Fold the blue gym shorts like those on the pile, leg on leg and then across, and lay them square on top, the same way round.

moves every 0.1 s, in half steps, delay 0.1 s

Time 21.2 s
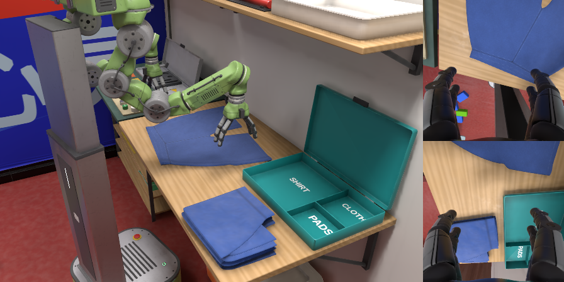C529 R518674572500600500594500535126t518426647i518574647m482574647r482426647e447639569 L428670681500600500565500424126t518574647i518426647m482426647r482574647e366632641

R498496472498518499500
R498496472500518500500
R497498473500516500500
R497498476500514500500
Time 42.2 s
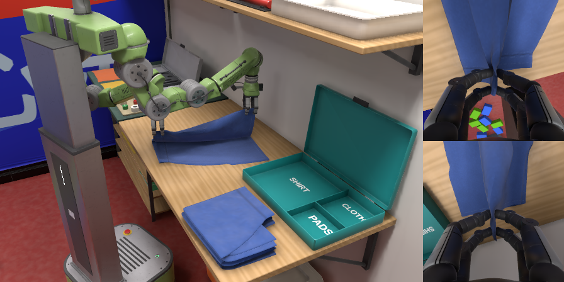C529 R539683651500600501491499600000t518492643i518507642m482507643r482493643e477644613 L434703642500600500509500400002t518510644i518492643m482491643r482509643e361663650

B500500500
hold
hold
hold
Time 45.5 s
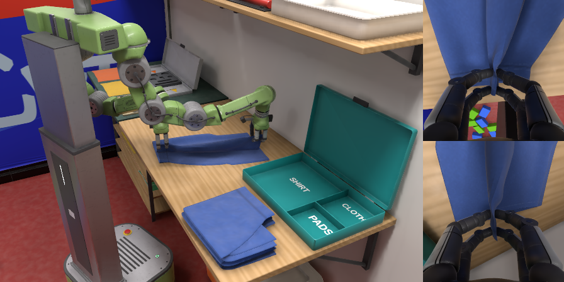C529 R547710634494595530483469594000t518491643i518507643m482508643r482493643e477662596 L439716633498599512518513402002t518510644i518492643m482491643r482508643e368669647

R503524490510498501500 L500512494503498500500
R502522491510498501500 L500512497503498500500
R501520493508498499500 L500510497503498500500
R501520493508498499500 L500510497503498500500
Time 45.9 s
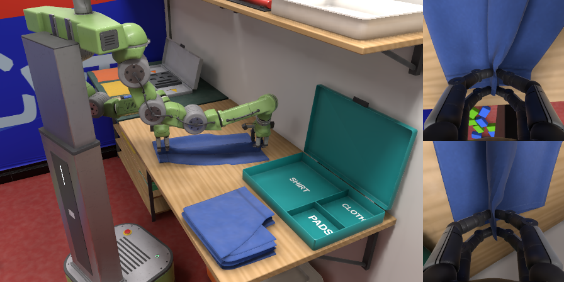C529 R548715633493593537482462591000t518491643i518507643m482508643r482493643e477664593 L439719632497599515519515403002t518510644i518492643m482491643r482508643e369670646

R500518494507498501500 L498510499503498500500
R500516494507498501500 L498508499503498500500
R500512497 L498506499
R500506497503500500500 L498504499502500501500
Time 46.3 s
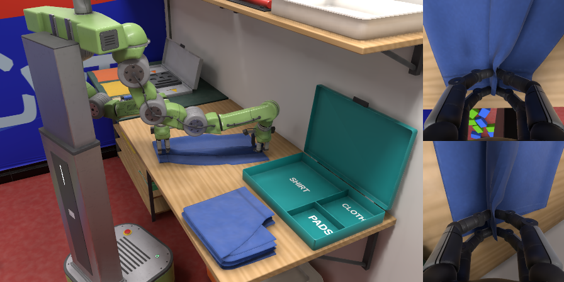C529 R548719632491591541481458589000t519491643i518507643m482508643r482493643e478665592 L440721632497599516520517404002t518510644i518492643m482491643r482508643e369670646

hold
hold
hold
hold
R495488509497500500500 L496494505
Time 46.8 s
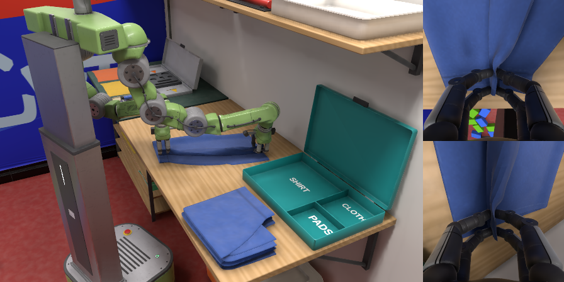C529 R548720632491591542481458589000t519491643i518507643m482508643r482493643e478665592 L440721632496598517520517404002t518510644i518492643m482491643r482508643e370670646

R491478516496500499500 L493490508498498499500
R492470522494498498500 L494486510
R489466525491498498500 L494484513496500499500
R488462529491498498500 L493484515496500499500
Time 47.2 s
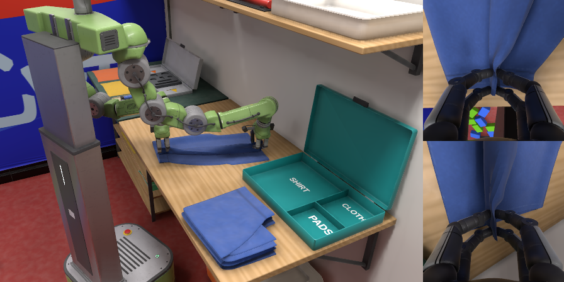C529 R547714636492592537480462590000t519491643i518507643m482508643r482493643e477664594 L439719634497599515521515403002t518510644i518492643m482491643r482508643e368670647

R484460534490498499500 L491482516496498499500
R486456538489498498500 L490480518
R485452542487498497500 L490478521497498500500
R483450544487498497500 L492478522496498499500
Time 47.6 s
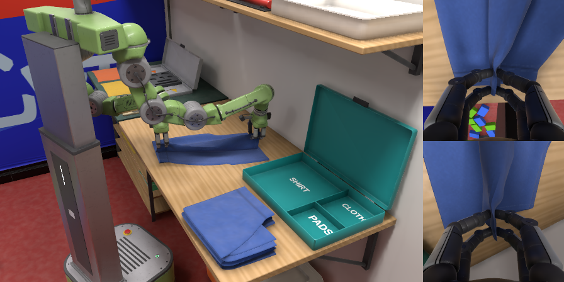C529 R545707642493595531479469593000t519491643i518507643m482508643r482493643e477661598 L438715637497599513522513403002t518510644i518492643m482491643r482508643e366669648

R482450548489498498500 L492478522496498499500
R483448551489498498500 L489478525496498499500
R481448552487498497500 L489476525496498499500t500473483
R480448554487498497500 L489476525496498499500
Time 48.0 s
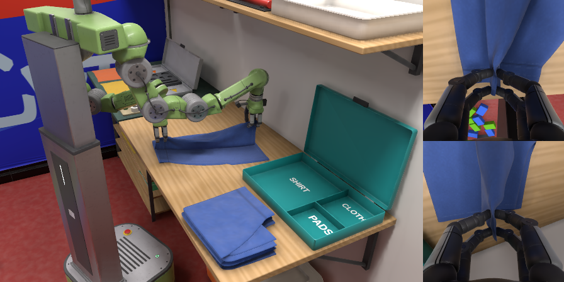C529 R541695653495598521477479595000t519491643i518507643m482508643r482493643e477654607 L436710642498600509524509403002t518510644i518492643m482491643r482508643e363666649

R479450556489498498500 L488478526496498499500
R480450557489498498500 L489478528496498499500
R481450555490496497500 L489478525496498499500
R481452555490496497500 L489480525496498499500
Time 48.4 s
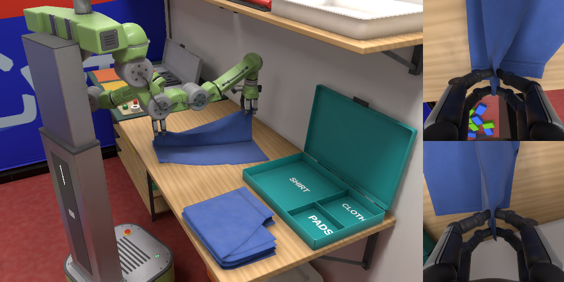C529 R537685665497599512475488596000t519491643i518507643m482507643r482493643e478646616 L434706648499600505525505403002t518510644i518492643m482491643r482508643e361664650

R481456555490498497500 L489480525496498499500
R481460552491500498500 L490482523
R482462548491498498500 L492484522497498500500
R485466542491498498500 L493484520
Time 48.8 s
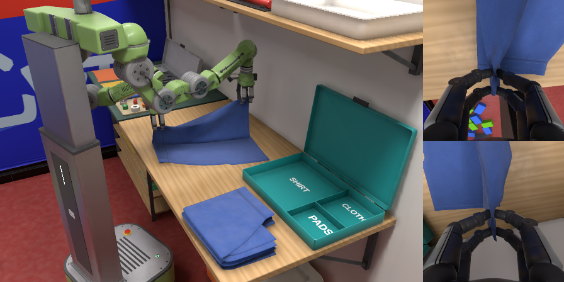C529 R534677676499600505473495596000t519491643i518507643m482507643r482493643e478637625 L432702653499600502527502404002t518510644i518492643m482491643r482508643e359662651

R486470538494498498500 L492488519497498500500
R487474534496500499500 L493488515
R488478529496500499500 L492490512498500499500
R493486518 L495494506
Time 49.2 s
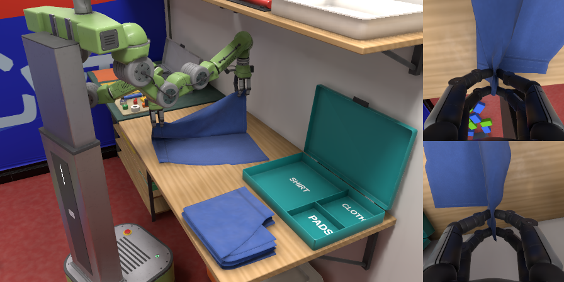C529 R532672683500600501473499596000t519491643i518507643m482507643r482493643e478630632 L431700656500600500528501404002t518510644i518492643m482491643r482508643e358660651

hold
hold
hold
hold
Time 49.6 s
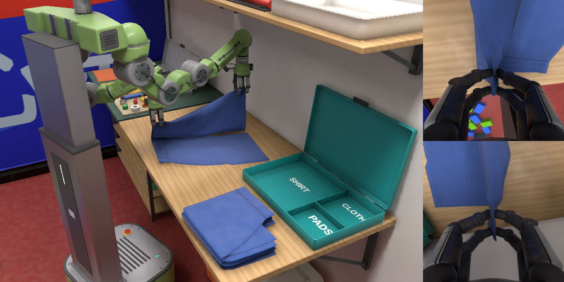C529 R531672684500600500473500596000t519491643i518507643m482507643r482493643e478630632 L431699657500600500527500404002t518510644i518492643m482491643r482508643e358660651

hold
R497498497
hold
hold
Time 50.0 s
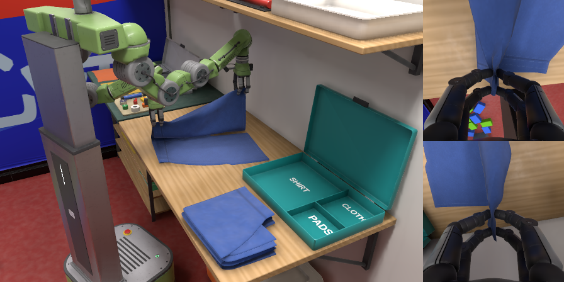C529 R531672684500600501473499596000t519491643i518507643m482507643r482493643e478630632 L431699657500600500527500404002t518510644i518492643m482491643r482508643e358660651

hold
hold
L498498499498500499500
hold
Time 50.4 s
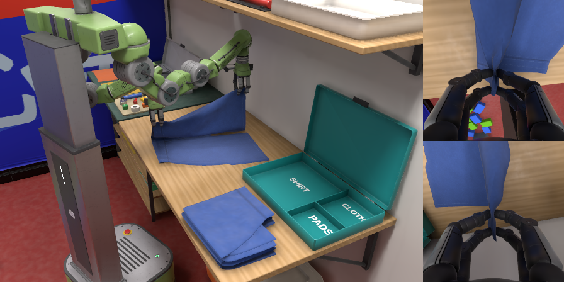C529 R531672684500600500473499596000t519491643i518507643m482507643r482493643e478630632 L431699657500600500527500404002t518510644i518492643m482491643r482508643e358660651

R497496497
L497500500
hold
hold
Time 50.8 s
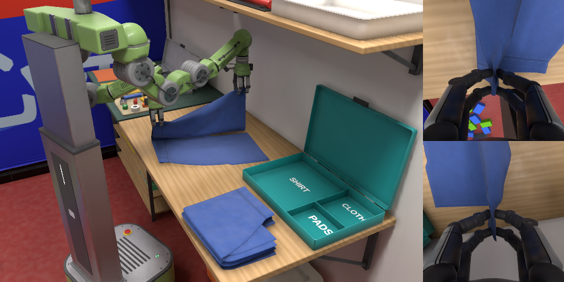C529 R531671684500600501473499596000t519491643i518507643m482507643r482493643e478630632 L431699657500600500527500404002t518510644i518492643m482491643r482508643e358660651

hold
hold
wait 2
R497500497
R501506490 L500502494502500501500
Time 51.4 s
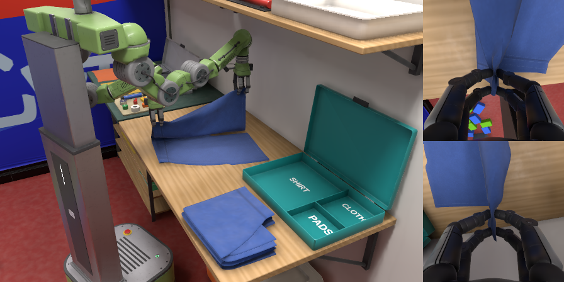C529 R531671684500600500473499596000t519491643i518507643m482507643r482493643e478630632 L431699657500600500527500404002t518510644i518492643m482491643r482508643e358660651

R503516481503500500500 L501506490
R507522474506500502500 L502510486503500500500
R507528467507500504500 L504512483503502500500
R509532462509502502500 L504514480503502500500
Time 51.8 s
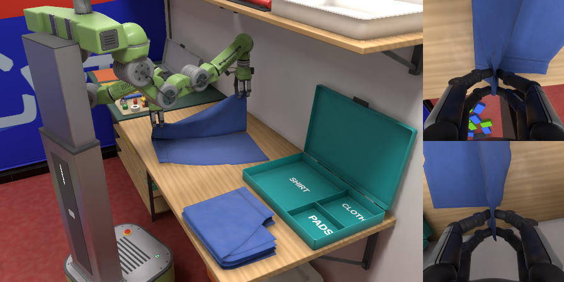C529 R533676679499600504473496596000t519491643i518507643m482507643r482493643e478635628 L432702654500600502527502404002t518510644i518492643m482491643r482508643e358661651

R508536460509502502500 L504514480503502500500
R510538458509502502500e500522482 L503516479504500501500e510518498
R512542455511500502500e499540462 L504518477504500501500e508512499
R511544454511502502500e500530476 L505518475504502501500e511512496
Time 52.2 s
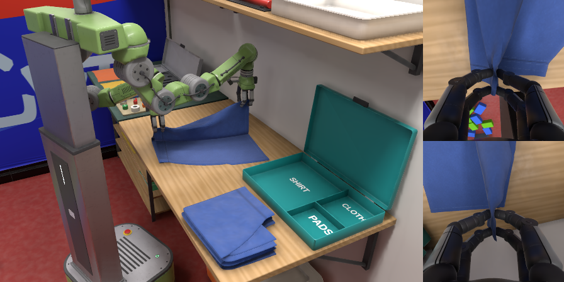C529 R536685671497599511474488596000t519491643i518507643m482507643r482493643e478644620 L433705650499600505526505404002t518510644i518492643m482491643r482508643e360664650

R512544452511502502500e499516480 L505518475504502501500e511508496
R512542452511502502500 L507516477504502501500e508502497
R509546453511502502500 L504518477504502501500
R511542457511500502500 L503516479
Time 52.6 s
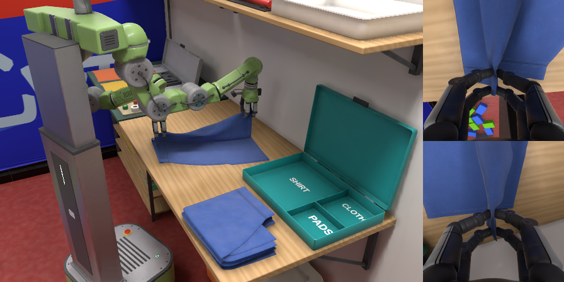C529 R539695661495598519476480595000t519491643i518507643m482507643r482493643e476650611 L435709645497600508525509404002t518510644i518492643m482491643r482508643e362665650

R510536461510500503500 L504514480503500500500
R510534464509502502500 L504514483503500500500
R507530467507502501500 L502514483503502500500
R505524473507500501500 L500510487503502500500
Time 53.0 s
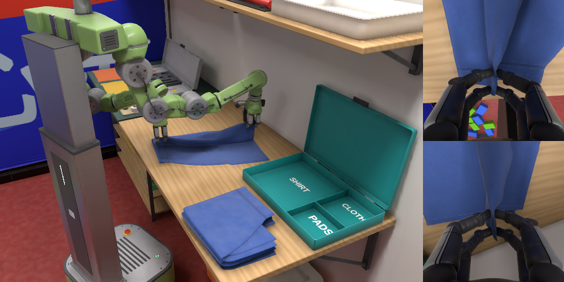C529 R541702654493596526477473594000t519491643i518507643m482507643r482493643e476655606 L436712641497599511524511404002t518510644i518492643m482491643r482508643e364667649

R503520479504500501500 L499508489
R500510487503500500500
hold
L497500500
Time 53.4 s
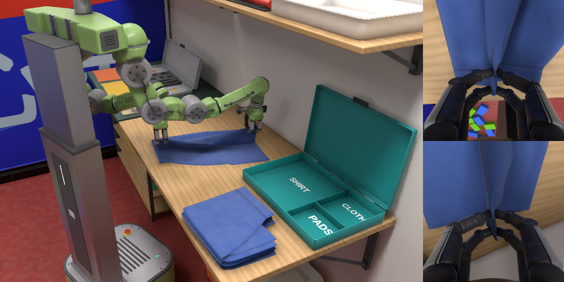C529 R542705651493596528477471593000t519491643i518507643m482507643r482493643e476657603 L437714640497599511524512404002t518510644i518492643m482491643r482508643e365667649

hold
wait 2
R498504496502500501500 L498502499
R499512492 L498504496503500500500
R502518489503502500500 L501506493
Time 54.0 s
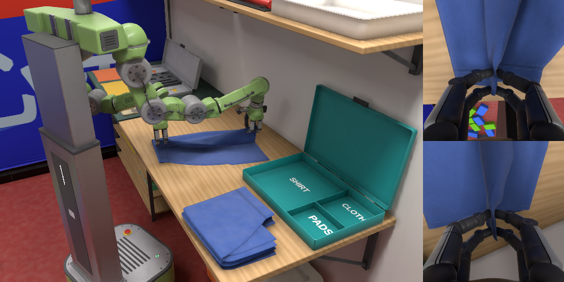C529 R542706650492595529477470593000t519491643i518507643m482507643r482493643e476657603 L437714640497599511524512404002t518510644i518492643m482491643r482508643e365667648

R502518486506502500500 L502508491
R503520481 L501510490500502500500
R503522479504500501500 L501510490
R504524477506500502500 L501510490503502500500
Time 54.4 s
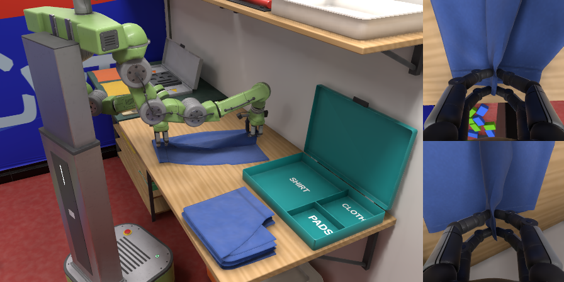C529 R543711647493595531478468592000t519491643i518507643m482507643r482493643e476660600 L437716638497599513523513404002t518510644i518492643m482491643r482508643e366668648

R505522475507502501500 L502510489
R507520474506502500500 L502510486
R505518473506500500500 L502508486
R506516471504500501500 L502506489503502500500
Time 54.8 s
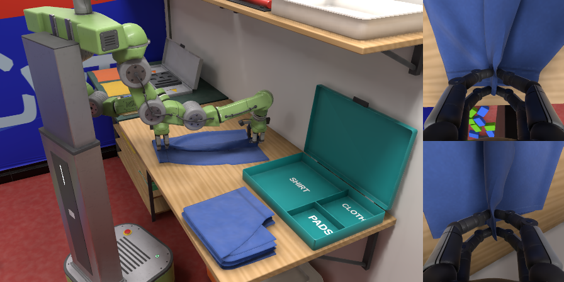C529 R545715643492593535479464591000t519491643i518507643m482507643r482493643e476662598 L438718636497599514523514404002t518510644i518492643m482491643r482508643e367669647

R505512473504502501500 L500508487
R507508474504502501500 L502508486
R505508473504502501500 L502506486500502500500
R505506473 L502502489502502501500
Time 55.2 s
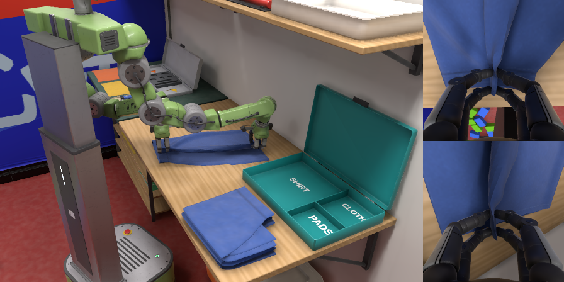C529 R547719637491592539480460589000t519491643i518507643m482507643r482493643e477663594 L439720633497599515522516404002t518510644i518492643m482491643r482508643e369670646

R504504477503502500500 L501502490
R503500481 L501502490501502498500
R503498484503500500500 L499502492
L498500496
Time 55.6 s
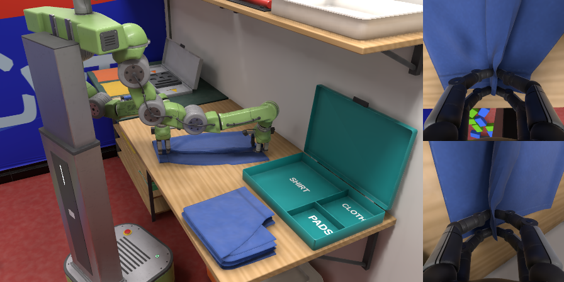C529 R548720632491591541481458589000t519491643i518507643m482507643r482493643e478663592 L440721631497599517520517404002t518510644i518492643m482491643r482508643e370670645

Ri500463473 L498500499500500500500
L497500500
hold
hold
hold
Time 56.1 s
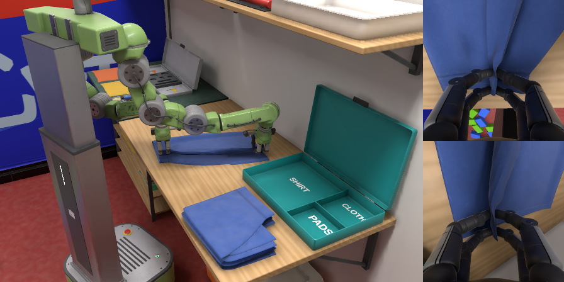C529 R548720631491591541481458589000t519491643i518507643m482507643r482493643e478663592 L440721630497599517520517404002t518510644i518492643m482491643r482508643e370670645

R498498499496500499500
R498500499493500499500t500525485i500465475m500464475r500535475 L497498500497500500500t500473484r500463474
R498498499491500498500t500522487i500468479m500467479r500532479 L498498499496500499500t500474484i500536475m500537474r500464475
R498498499491500498500t500521489i500470481m500469481r500530481 L498500499494500498500t500475485i500535476m500536475r500465476
R497498497491500498500t500515493i500477488m500477488r500522488 L498500496494500498500t500481491i500527485m500528484r500473485
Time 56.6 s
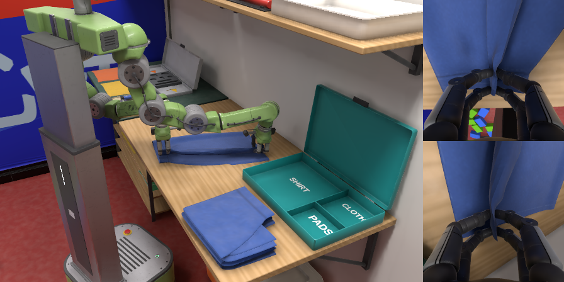C529 R549720631492593537481463591000t518491643i518507643m482508643r482493643e478663593 L440721630497599515521515403002t518510644i518492643m482491643r482508643e370671646

R498498496491500498500t500502499i500496498m500495498r500504498 L498498496496500499500t500496499i500507498m500508497r500493498
R500498494491500498500t500492503i500509503m500509503r500491503 L500498494496500499500t500507502i500492503m500493502r500508503
R500498494491500498500t500492502i500511503m500510503r500490503 L500500494496500499500t500508502i500489503m500491503r500510503
R500498494491500498500t500488502i500515503m500514503r500486503 L500500494496500499500t500511502i500485503m500487503r500514503
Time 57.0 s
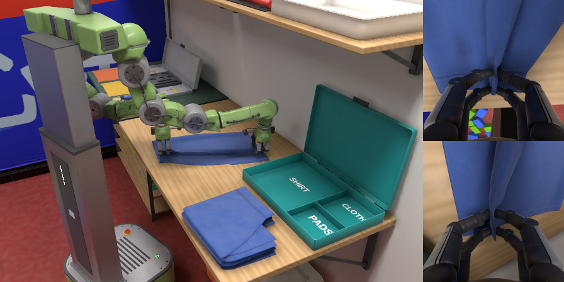C529 R549720630493595532480468593004t519489645i518509644m482509644r482490644e478662594 L440721629498599512521512403005t518512645i518491644m482489644r482510644e369671646

R500498494491500498500t500495501i500507502m500507502r500493502 L501498493496500499500t500505501i500492501m500493501r500507501
R501498493491500498500t500494500i500507500m500507500r500493500 L499498492496500499500t500505500i500493500m500494500r500506500
R501498493491500498500t500498500i500502500m500503500r500497500 L499498492496500499500t500502500i500498500m500498500r500502500
R499498492491500498500t500495500i500505500m500505500r500495500 L499500492494500498500t500505500i500495500m500495500r500505500
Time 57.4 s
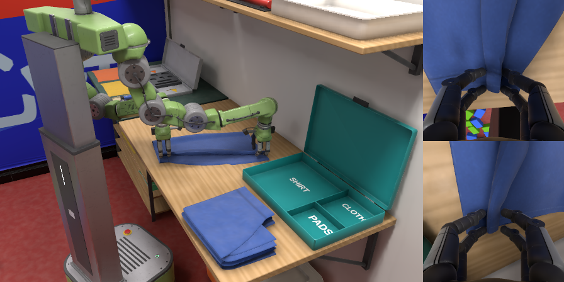C529 R550720628495597525480475595028t519478647i518522647m482522647r482478647e478662595 L441721627498600508521508403028t518522646i518478646m482478647r482522647e369671646

R499496492491500498500 L501500490493500499500
R501496490491500498500m500503500 L502498489493500499500i500497500r500503500
R500496487491500498500 L502496486493500499500
R503498481490500499500 L503498481491500498500
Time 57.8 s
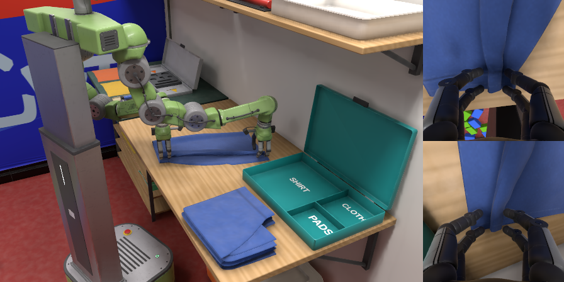C529 R550720626496598519479481596035t518474647i518526647m482526647r482474647e478661595 L442721625499600503521503402036t518526647i518474646m482474647r482526647e370672646

R503496479490500499500 L503498479491500498500
R504494477491500498500 L504498477491500498500
R503494479490500497500 L505496475491500498500
R503494481490500497500 L505494478491500498500
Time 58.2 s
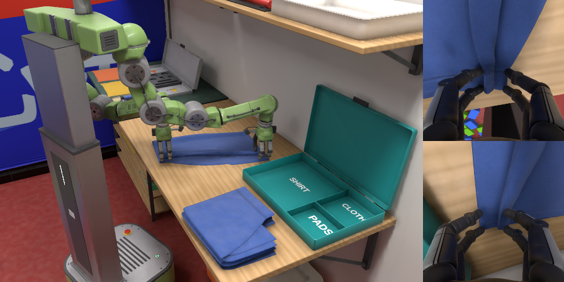C529 R551720622497599513479487597036t518474647i518526647m482526647r482474647e478660595 L443721621500600498521498402037t518526647i518474647m482474647r482526647e370673646

R502492483491500498500 L503494481493500499500
R502490486491500498500 L502492486494498498500
R502484489493498499500 L500486487
R501478490493496499500 L501480490497498497500
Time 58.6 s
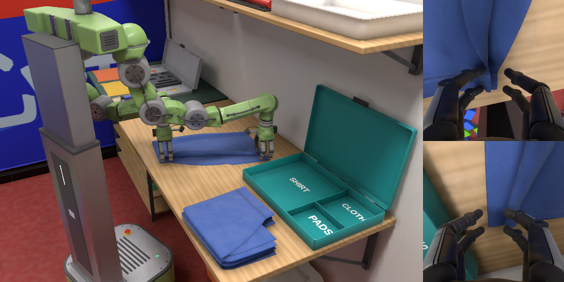C529 R552719618499600506479493598036t518474647i518526647m482526647r482474647e478660595 L444720617501600493521493403037t518526647i518474647m482474647r482526647e372673645

R501472490493496499500 L501476490496496499500
R499470492493498499500 L499474492
R497466495494498498500 L500472494497496500500
R494466495496496499500 L498470499500496500500
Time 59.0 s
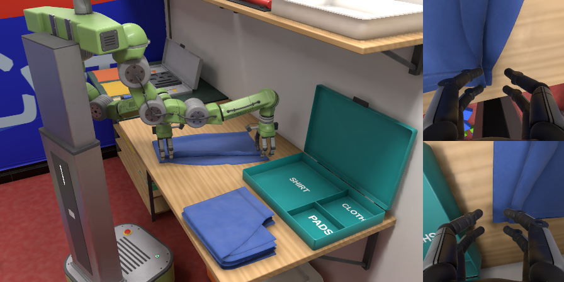C529 R553713616500600501477499597036t518474647i518526647m482526647r482474647e478656596 L445715614502600491523490403037t518526647i518474647m482474647r482526647e373671644

R491464498500494500500 L496470505504496501500
R489462498500496500500 L495468509507496501500
R487460500500496500500 L495466512509496502500
R486456501500494500500 L494464516507496504500
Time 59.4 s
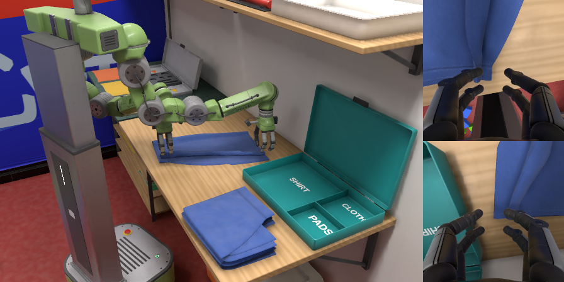C529 R552706615500600500474500597036t518474647i518526647m482526647r482474647e478655596 L445709615502600493526493404037t518526647i518474647m482474647r482526647e373669644

R483454501 L494462519506494502500
R480450504499496502500 L492460525507494501500
R480452504499496502500 L493462526507496501500
R486468504500496500500 L494476516
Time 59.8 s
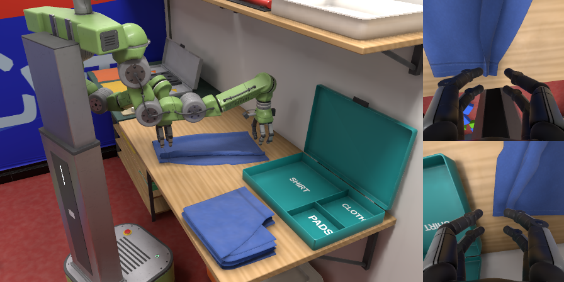C529 R549696616500600500470500595036t518474647i518526647m482526647r482474647e475649596 L444700620501600499530498405037t518526647i518474647m482474647r482526647e374661644

hold
L497498500502500501500
hold
hold
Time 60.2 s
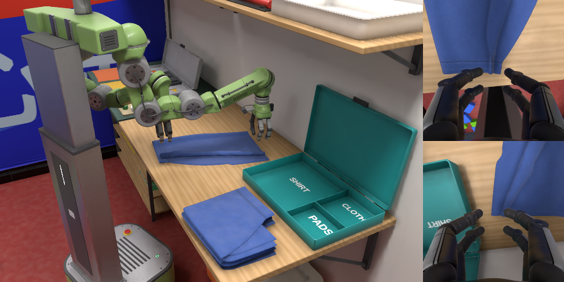C529 R548693616500600500469500595036t518474647i518526647m482526647r482474647e475649596 L443698622500600500531500405037t518526647i518474647m482474647r482526647e374660644

R496496499
R496488499e503494500 L497492500e499488502
R497474500e503480500 L497476500e500474500
R497458500e504462501 L497460500e500460500
